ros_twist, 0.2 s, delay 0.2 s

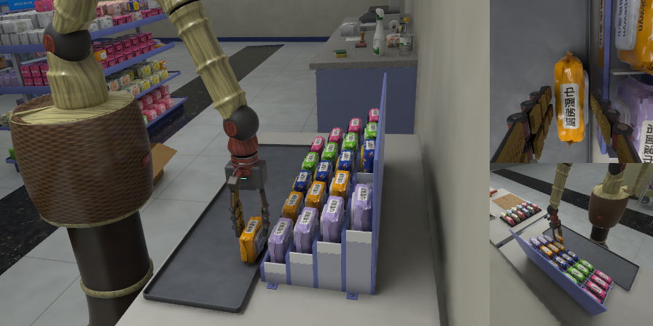R 573 -255 80, 0 0 -100, 99 -12 0, 52. Base. Camera 779 -1194 678, -20 89 -40, 98 17 -10

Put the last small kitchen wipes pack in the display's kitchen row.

twist: {linear: {x: 0.000, y: 0.000, z: 0.000}, angular: {x: 0.00, y: 0.00, z: 0.00}}
gripper: {position: 0.041}
cmd_vel: {linear: {x: 0.000, y: 0.000}, angular: {z: 0.00}}
